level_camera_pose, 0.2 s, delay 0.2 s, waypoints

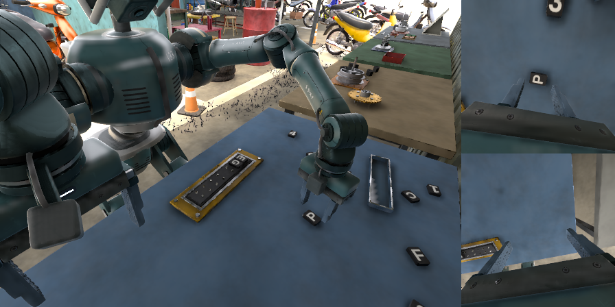R -156 256 156, 1 100 0, -61 1 -80, 110. L 209 423 371, -1 100 1, 59 1 -81, 54. Base. Camera 468, 2 59 81, 100 -3 0
R461564289501600500439501420110 L552606343499600501559501419054 B500500500

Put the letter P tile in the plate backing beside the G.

R461564289500600500439500421110 L552611343499600501559502419054 B500499500
